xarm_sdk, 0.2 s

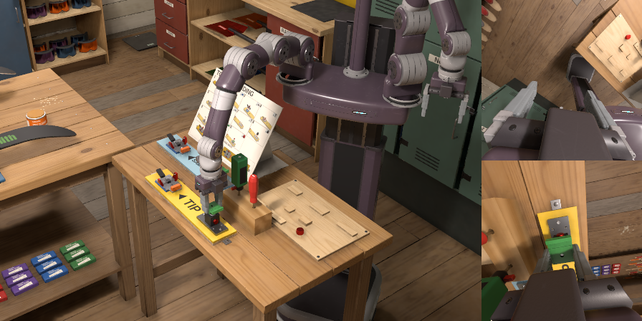R 515 -301 86, 0 0 -100, 86 -50 0, 42. L 249 334 429, 0 0 -100, 0 -100 0, 94. Base. Camera 2002 431 1346, -77 -33 -55, -39 92 0
right.set_servo_cartesian([515.3, -301.3, 86.2, -179.9, 0.0, 59.9])
right.set_gripper_position(376)
left.set_servo_cartesian([248.7, 333.6, 428.6, -179.8, 0.3, 0.0])
left.set_gripper_position(850)
base.move(0.0, 0.0, 0.0)

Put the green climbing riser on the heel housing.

right.set_servo_cartesian([515.4, -302.3, 81.4, -179.8, 0.0, 60.3])
right.set_gripper_position(286)
left.set_servo_cartesian([248.6, 333.6, 428.6, -179.8, 0.2, 0.0])
base.move(0.1, 0.0, 0.0)
